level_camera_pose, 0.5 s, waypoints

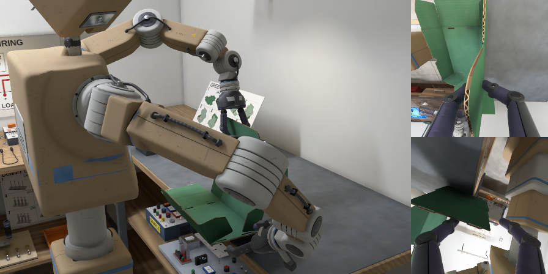R 83 574 983, -42 46 78, -76 30 -58, 75, tips 0 -46 146, 0 45 146. L 80 427 1298, 8 95 -29, 88 7 47, 0, tips 0 11 144, 0 -2 144. Base. Camera 659, -1 30 95, 100 2 0
R521644496458546578424530442075t500500500i500500500 L520607575508595471588507547000t500500500i500500500 B500500500

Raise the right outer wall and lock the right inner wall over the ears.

R515636506465567566427525436075 L520607574508595471588507547000t500476486i500531478
